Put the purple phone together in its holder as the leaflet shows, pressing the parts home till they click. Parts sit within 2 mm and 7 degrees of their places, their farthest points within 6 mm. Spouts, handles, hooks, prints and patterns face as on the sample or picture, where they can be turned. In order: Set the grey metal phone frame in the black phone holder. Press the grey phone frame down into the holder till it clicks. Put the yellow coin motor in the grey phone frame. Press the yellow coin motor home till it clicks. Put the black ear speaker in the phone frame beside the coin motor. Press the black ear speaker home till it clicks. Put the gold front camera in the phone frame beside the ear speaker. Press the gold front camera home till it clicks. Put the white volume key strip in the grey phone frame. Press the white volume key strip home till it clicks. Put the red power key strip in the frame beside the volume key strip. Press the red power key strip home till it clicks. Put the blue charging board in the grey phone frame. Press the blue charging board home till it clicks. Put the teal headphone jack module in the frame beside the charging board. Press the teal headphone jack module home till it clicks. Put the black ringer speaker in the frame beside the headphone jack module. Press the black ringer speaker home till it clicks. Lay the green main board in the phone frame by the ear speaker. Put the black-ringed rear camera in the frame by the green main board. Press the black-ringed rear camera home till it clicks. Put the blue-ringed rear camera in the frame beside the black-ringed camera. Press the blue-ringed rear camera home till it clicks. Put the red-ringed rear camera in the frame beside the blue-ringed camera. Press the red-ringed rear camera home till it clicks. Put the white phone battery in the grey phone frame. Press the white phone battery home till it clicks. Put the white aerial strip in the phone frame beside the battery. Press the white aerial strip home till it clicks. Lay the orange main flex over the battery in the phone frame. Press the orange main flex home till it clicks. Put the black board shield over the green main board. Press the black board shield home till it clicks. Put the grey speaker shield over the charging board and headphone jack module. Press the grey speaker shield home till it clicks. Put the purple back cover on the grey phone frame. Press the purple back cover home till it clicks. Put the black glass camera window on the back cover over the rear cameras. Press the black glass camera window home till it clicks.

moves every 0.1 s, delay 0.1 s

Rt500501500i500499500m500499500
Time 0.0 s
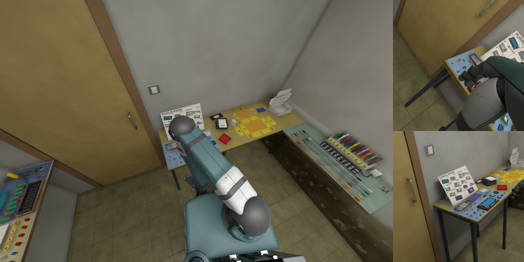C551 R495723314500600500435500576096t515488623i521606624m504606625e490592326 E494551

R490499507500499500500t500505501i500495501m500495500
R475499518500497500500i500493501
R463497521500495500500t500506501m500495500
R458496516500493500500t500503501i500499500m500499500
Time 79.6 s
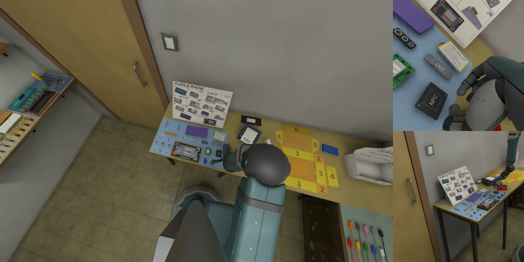C566 R548718306500600500522500598008t517530607i518564608m507544574e541578263 E600566

hold
B501500505
B500500518
B500500536
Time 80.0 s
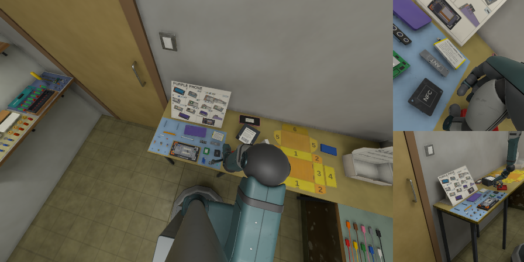C566 R548718306500600500522500598008t517530607i518564608m507544574e543578262 E600566

R500500500 B500500552
B500500562
B500500567
B500500566
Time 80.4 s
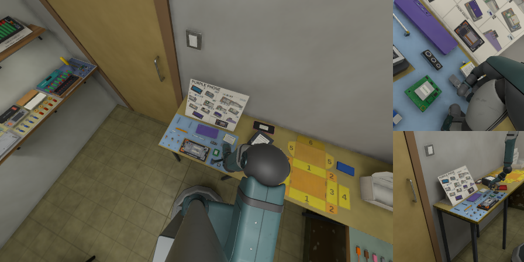C566 R548718306500600500522500598008t517530607i518564608m507544574e544578262 E600566

B500500559
B500500546
B500500530
B500500513
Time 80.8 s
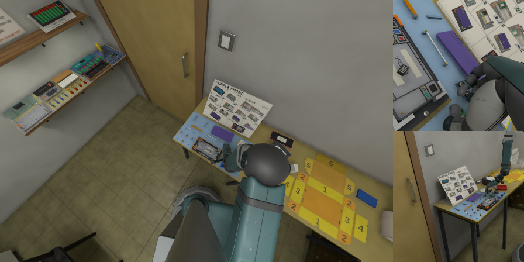C566 R548718305500600500522500598008t517530607i518564608m507544574e543578262 E600566

hold
hold
hold
hold
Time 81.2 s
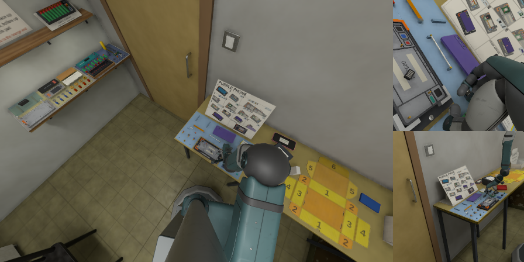C566 R548718306500600500522500598008t517530607i518564608m507544574e542578263 E600566

R488500502500497500500t500499500i500501499
R476500505500493499500
R469500506500491499500
R467499507500491499500
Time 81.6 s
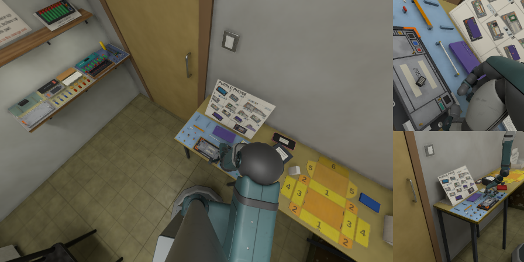C566 R541718307501600500516500599010t517529607i518565607m507544574e539578263 E600566

R471499506500492499500
R477500504500493499500
R486500502
hold
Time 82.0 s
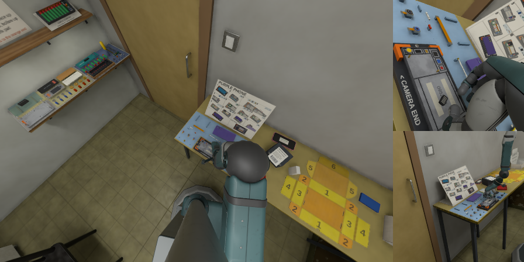C566 R531718309503600500504500600010t517529607i518565607m507544574e531578264 E600566

hold
hold
R497503501
R495507501500499500500
R496510501
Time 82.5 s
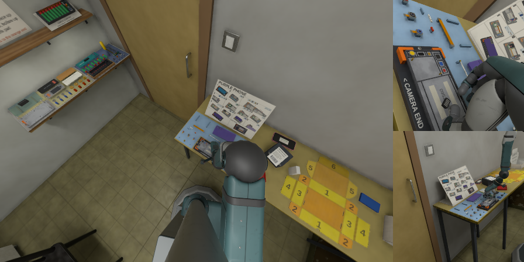C566 R530718309502600500504500600010t517529607i518565607m507544574e530579265 E600566

R497511501
R498510500
R499506501
hold
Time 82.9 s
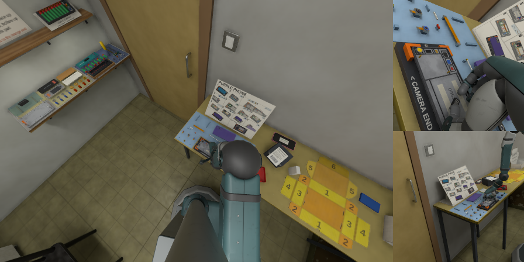C566 R528723310502600500503500600010t517529607i518565607m507544574e529583266 E600566

hold
Rt500505500i500495501
hold
Ri500495500
